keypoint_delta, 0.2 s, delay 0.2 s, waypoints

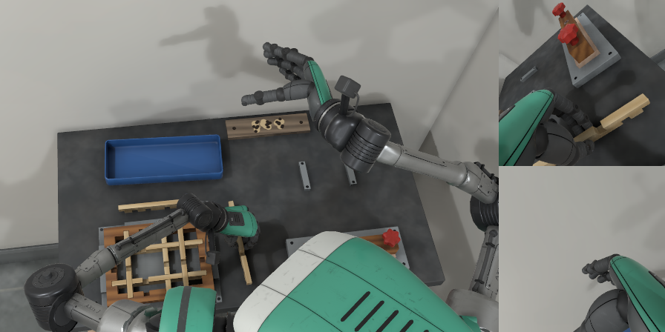R 72 851 659, -92 25 29, 31 7 95, 96, tips 15 -12 123, 21 106 124, 4 106 125, -13 107 122, -28 104 102. L 72 1437 609, 1 100 1, -97 1 -23, 9, tips 15 -34 125, 24 -58 126, 6 -59 126, -10 -40 66, -22 -39 60. Base. Camera 1459, 6 87 50, 100 -6 0

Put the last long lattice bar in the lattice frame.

R500500499500500501500500501 L482453495508500504491500494t501489496i499503498m500504498r500500497l501499497 B500501500
